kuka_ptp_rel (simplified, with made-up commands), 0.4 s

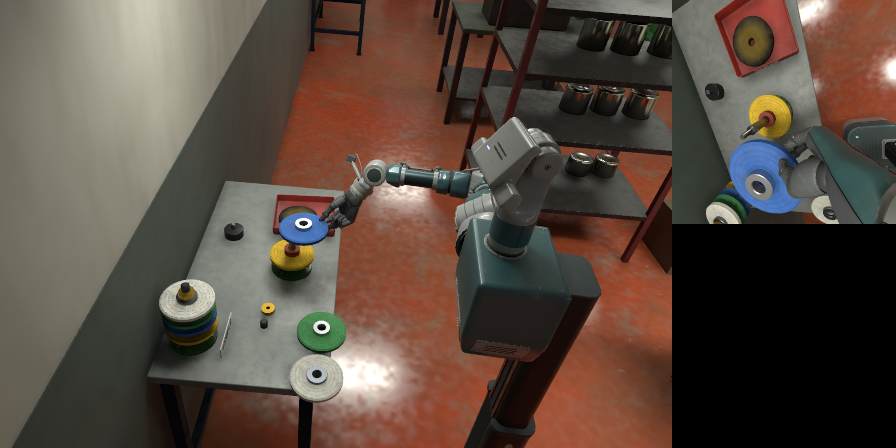R joints -37 64 34 99 88 -56 126, 455 -471 257, 78 55 -31, -12 -35 -93, 7, tips 20 57 115, 22 82 127, 3 77 127, -10 40 66, -22 39 60. Torso joints 855. Base. Camera 315 764 1246, 6 -78 -63, -99 -13 6

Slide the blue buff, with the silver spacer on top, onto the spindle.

PTP_REL {A1 16.53, A2 7.39, A3 -16.89, A4 -17.16, A5 10.10, A6 0.78, A7 -10.89}
GRIP(0.0)
